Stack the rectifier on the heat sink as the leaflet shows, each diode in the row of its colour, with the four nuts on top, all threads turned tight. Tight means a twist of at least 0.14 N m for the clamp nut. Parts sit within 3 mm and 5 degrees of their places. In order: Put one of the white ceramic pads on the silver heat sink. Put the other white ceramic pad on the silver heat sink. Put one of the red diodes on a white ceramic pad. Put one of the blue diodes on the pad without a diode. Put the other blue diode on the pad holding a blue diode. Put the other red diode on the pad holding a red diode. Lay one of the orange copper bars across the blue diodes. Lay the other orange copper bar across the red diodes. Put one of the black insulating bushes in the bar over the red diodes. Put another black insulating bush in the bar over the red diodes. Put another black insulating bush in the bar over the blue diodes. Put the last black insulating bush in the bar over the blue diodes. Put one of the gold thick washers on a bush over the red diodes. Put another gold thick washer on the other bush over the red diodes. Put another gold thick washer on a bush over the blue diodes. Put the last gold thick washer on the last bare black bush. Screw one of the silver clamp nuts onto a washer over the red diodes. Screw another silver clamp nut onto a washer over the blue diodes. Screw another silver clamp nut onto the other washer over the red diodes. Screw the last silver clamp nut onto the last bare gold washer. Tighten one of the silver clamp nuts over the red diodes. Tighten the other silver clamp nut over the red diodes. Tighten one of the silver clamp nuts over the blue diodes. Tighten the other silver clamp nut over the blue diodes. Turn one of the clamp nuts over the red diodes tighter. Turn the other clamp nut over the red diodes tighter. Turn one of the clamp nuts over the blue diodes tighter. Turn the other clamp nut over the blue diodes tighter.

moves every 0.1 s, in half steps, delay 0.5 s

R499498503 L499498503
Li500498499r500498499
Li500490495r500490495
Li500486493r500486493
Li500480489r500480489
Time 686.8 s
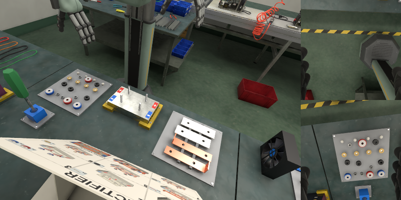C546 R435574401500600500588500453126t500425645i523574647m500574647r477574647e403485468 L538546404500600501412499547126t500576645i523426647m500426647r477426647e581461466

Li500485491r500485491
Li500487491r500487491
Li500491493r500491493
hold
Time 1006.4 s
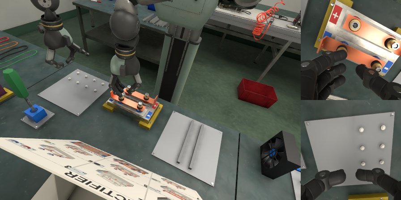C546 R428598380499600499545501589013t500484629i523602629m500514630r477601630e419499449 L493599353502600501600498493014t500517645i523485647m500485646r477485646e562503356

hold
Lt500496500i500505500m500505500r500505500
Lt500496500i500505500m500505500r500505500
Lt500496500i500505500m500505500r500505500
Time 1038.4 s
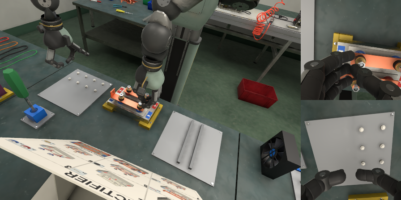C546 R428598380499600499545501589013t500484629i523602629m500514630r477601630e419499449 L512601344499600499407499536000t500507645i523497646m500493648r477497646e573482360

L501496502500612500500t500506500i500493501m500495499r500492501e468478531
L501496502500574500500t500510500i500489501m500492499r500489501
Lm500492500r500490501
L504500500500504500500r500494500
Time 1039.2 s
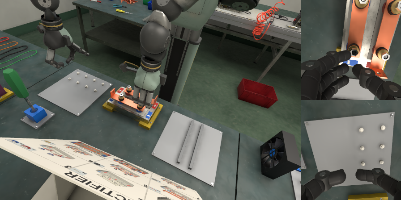C546 R428598380499600499545501589013t500484629i523602629m500514630r477601630e419499449 L511601344500600501538499592007t500513645i523489646m500488647r477489647e568478365

L503496503500476500500t500499500
L504492500501430502500e523520473
L504488500501394502500e544544451
L506486499500382500500e548562445
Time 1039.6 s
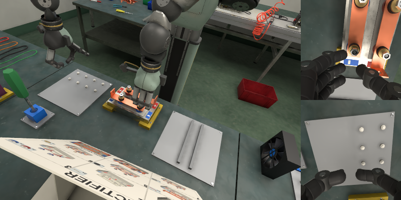C546 R428598380499600499545501589013t500484629i523602629m500514630r477601630e419499449 L512601343500600501539499592015t500517645i523485647m500484647r477485647e568478365

L506490499500384500500
L503494501500382500500
L502498504500382500500
L502498504500382500500
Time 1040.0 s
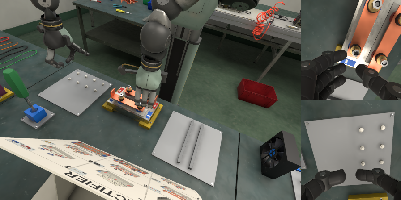C546 R428598380500600499545501589013t500484629i523602629m500514630r477601630e419499449 L511600344499600501504499600014t500517645i523485647m500485647r477485647e570479363

L503498503502382499500
L503500501502382499500
L503500501500382500500e501526491
L502500504500384500500e496516495
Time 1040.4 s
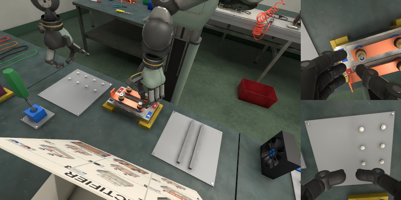C546 R428598380499600499545501589013t500484629i523602629m500514630r477601630e419499449 L512599344498600500425499566013t500516645i523485647m500485647r477485647e579489354

L502498504500388500500
L501498502500384500500
L503500501500382500500e498524494
L503500501500384500500e492504501
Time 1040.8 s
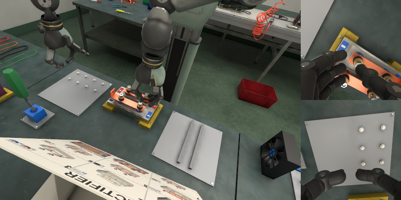C546 R428598380499600499545501589013t500484629i523602629m500514630r477601630e419499450 L512599344499600499402499482013t500516645i523485647m500485647r477485647e581496351

L501498502500382500500e491496504
L501496502500384500500e493498503
L503498501500382500500e492504501
L502498499500382500500e496504500
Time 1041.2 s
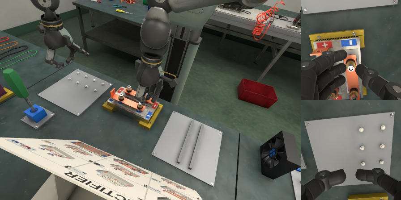C546 R428598380499600499545501589013t500484629i523602629m500514630r477601630e419499449 L512599344500600499450499413013t500516645i523485647m500485647r477485647e581501349

L503500501501380502500e496502500
L503500501501384502500e498500501
L503498501500384500500e500502500
L503498501500382500500e501510497
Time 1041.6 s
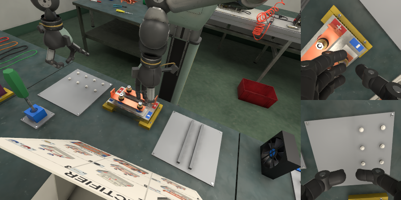C546 R428598380499600499545501589013t500484629i523602629m500514630r477601630e419499449 L512599344501600499526499404013t500516645i523485647m500485647r477485647e580501349

L502498499500382500500e501508497
L504498498500384500500e503510497
L504502500501384502500
L505514502501384502500e509534490
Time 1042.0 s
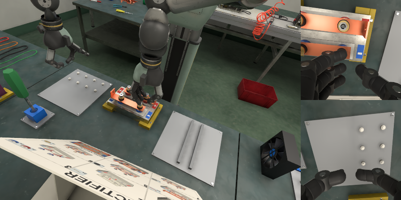C546 R428598380499600499545501589013t500484629i523602629m500514630r477601630e419499449 L512599344501600501596499471013t500516645i523485647m500485647r477485647e580501349

L503518501500402500500t500497500i500503500m500504500r500503500e499528494
L503510501500448500500t500495500i500505500m500506500r500505500e493514499
Li500505500m500506500e496498502
Lt500495500i500505500m500506500r500505500
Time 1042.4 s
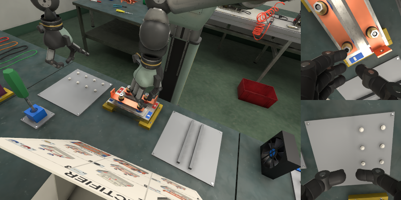C546 R428598380499600499545501589013t500484629i523602629m500514630r477601630e419499450 L511599344500600501582499557013t500516645i523485647m500485647r477485647e581502349

L503498501500500500500t500495500i500505500m500506500r500505500
Lt500495500i500505500r500505500
Lt500497500i500502500m500502499r500502500
L501498502500502500500t500496498i500502499m500504498r500502499
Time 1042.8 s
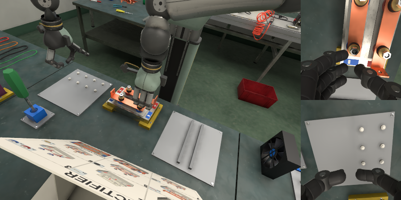C546 R428598380499600499545501589013t500484629i523602629m500514630r477601630e419499449 L512602343500600501539499592007t500514645i523488647m500489647r477488647e582508347

L502498504500508500500t500496498i500502499r500502499
L503498503500528500500
L503498501500568500500t500497499
L501498502498600501500e491474508
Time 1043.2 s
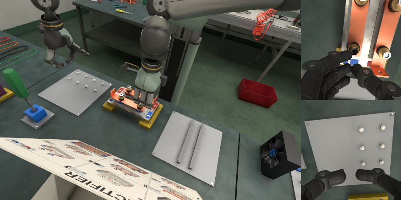C546 R428598380499600499545501589013t500484629i523602629m500514630r477601630e419499450 L512602343500600501539499592000t500509645i523493647m500494648r477494647e582507347

L501498502500612500500
L503498501500614500500
L501498502501614502500e488474512
L503498501500616500500
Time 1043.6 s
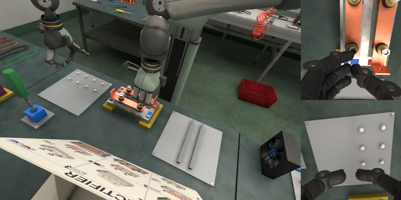C546 R428598380499600499545501589013t500484629i523602629m500514630r477601630e419499450 L512602344500600502554499584000t500508645i523495646m500494647r477495646e582506348

L503498503500616500500
L502498504500616500500e487472514
L503498503498614501500
L503498501498612501500
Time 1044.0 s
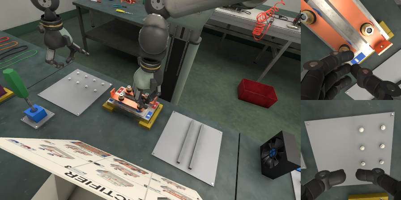C546 R428598380499600499545501589013t500484629i523602629m500514630r477601630e419499450 L511602344501600501596499527000t500508645i523495646m500494647r477495646e580501350

L503498503500614500500
L503498501500614500500e492486508
L504498500500612500500m500503499
L504498500500614500500t500498499e497496503
